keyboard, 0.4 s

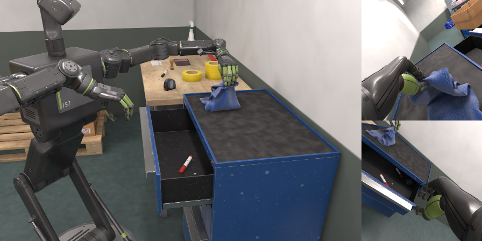R -202 441 960, 23 97 6, 95 -23 20, 25, tips 15 27 124, 21 67 125, 4 67 125, -12 67 121, -28 70 109. L 206 471 1391, 8 89 -44, -16 45 88, 2, tips 15 -37 125, 20 -54 127, 6 -54 127, -12 -47 122, -28 -49 109. Camera 1560, 0 43 90, 100 0 0

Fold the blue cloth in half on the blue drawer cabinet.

R> x1 L> a1 w8 k2 l1 x2
